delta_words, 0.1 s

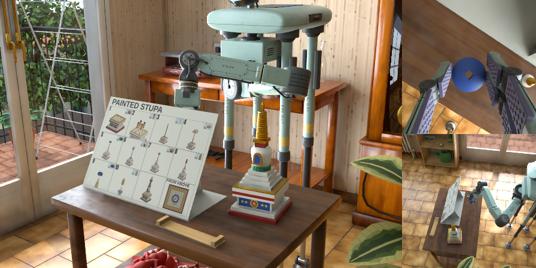R -59 472 1543, -7 92 -38, -100 -5 6, 44. Base. Camera 606, -1 29 96, 100 2 0

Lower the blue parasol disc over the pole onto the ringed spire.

R right 30 up 29 near 38 tipnear 1 ccw 3 close 9 B500500500
